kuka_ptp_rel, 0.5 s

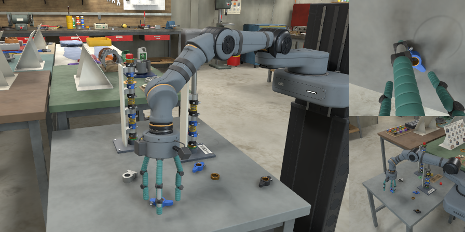R joints 15 -26 79 50 -4 53 21, 718 90 27, 8 14 -99, -52 -84 -16, 90. Torso joints 764. Base. Camera 1031 709 529, -47 -82 -34, -87 49 1

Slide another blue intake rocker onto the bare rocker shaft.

PTP_REL {A1 0.25, A2 -0.46, A3 2.44, A4 -3.49, A5 -0.72, A6 1.54, A7 0.53}
GRIP(75.0)
SET_torso({t1 1.2})
